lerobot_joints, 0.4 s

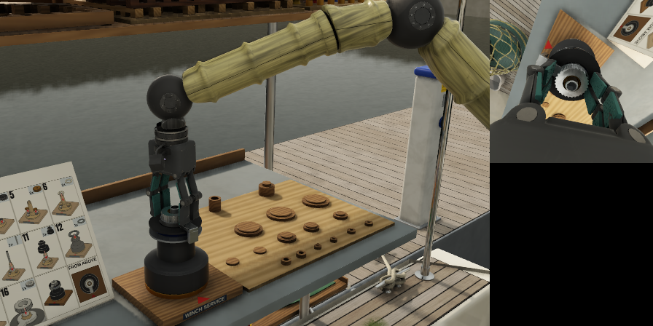R joints 139 -14 29 70 -10 -68 131, 805 170 195, -1 0 -100, 99 -12 -1, 63. Torso joints 551. Camera 210 1055 684, 42 -84 -34, -89 -45 1
{"j1.pos": 138.7, "j2.pos": -13.5, "j3.pos": 29.0, "j4.pos": 70.3, "j5.pos": -10.0, "j6.pos": -68.3, "j7.pos": 131.3, "grip.pos": 56, "t1.pos": 551.3}

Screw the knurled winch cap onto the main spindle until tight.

{"j1.pos": 136.5, "j2.pos": -10.7, "j3.pos": 33.8, "j4.pos": 69.5, "j5.pos": -16.4, "j6.pos": -70.0, "j7.pos": 111.2, "grip.pos": 38, "t1.pos": 550.2}
